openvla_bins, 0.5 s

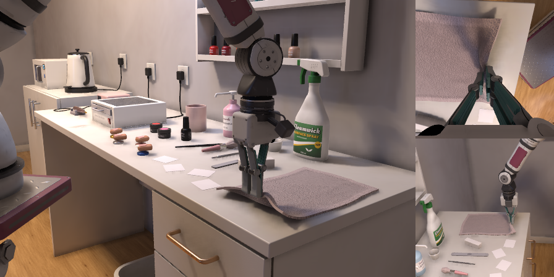R 92 93 789, 0 97 23, -80 14 -59, 4. Camera 1073, 0 -97 -23

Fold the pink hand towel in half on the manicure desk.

177 97 160 128 128 128 11
